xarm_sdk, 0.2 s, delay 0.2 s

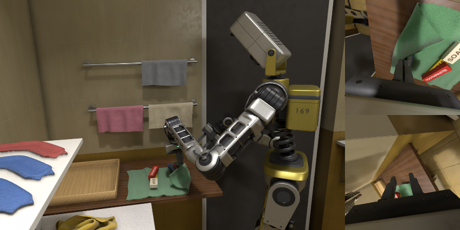R 413 -110 94, 69 12 -71, -70 -11 -70, 34. L 424 147 95, -2 -29 -96, 82 54 -18, 2. Base. Camera -9 1129 571, 42 -88 -23, -91 -42 -3
right.set_servo_cartesian([413.4, -110.2, 94.3, -135.4, 0.5, -81.0])
right.set_gripper_position(263)
left.set_servo_cartesian([424.0, 146.7, 95.0, -169.4, 13.5, 125.7])
left.set_gripper_position(18)
base.move(0.0, 0.0, 0.0)

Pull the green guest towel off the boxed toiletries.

right.set_servo_cartesian([413.3, -110.1, 94.4, -135.4, 0.5, -81.1])
left.set_servo_cartesian([377.8, 125.1, 98.6, -185.1, 17.2, 125.3])
left.set_gripper_position(2)
